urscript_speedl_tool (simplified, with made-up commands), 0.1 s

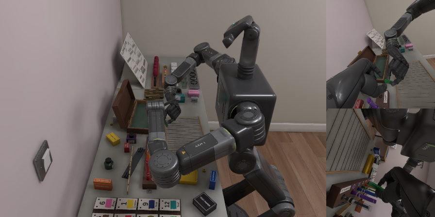R 27 828 1126, -56 48 -68, 77 0 -64, 2, tips 16 36 124, 17 60 125, 7 45 63, -10 43 56, -22 42 51. L 6 781 1101, 27 91 32, 38 21 -90, 11, tips 16 -28 124, 15 -65 125, 7 -43 74, -10 -40 66, -21 -39 59. Base. Camera 980, 1 56 83, 100 -2 0

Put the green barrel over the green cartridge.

right: speedl(in_tool([0.000, 0.000, 0.000, 0.00, 0.00, 0.00]), a=5)
right: rq_move(255)
right: set_thumb([0.000, 0.000, 0.000])
right: set_index([0.000, 0.000, 0.000])
right: set_middle([0.000, 0.000, 0.000])
right: set_ring([0.000, 0.000, 0.000])
right: set_little([0.000, 0.000, 0.000])
left: speedl(in_tool([0.007, -0.001, 0.035, 0.03, -0.01, 0.02]), a=5)
left: rq_move(224)
left: set_thumb([0.000, 0.000, 0.000])
left: set_index([0.000, 0.000, 0.000])
left: set_middle([0.000, 0.000, 0.000])
left: set_ring([0.000, 0.000, 0.000])
left: set_little([0.000, 0.000, 0.000])
set_base([0.000, 0.000, 0.00])
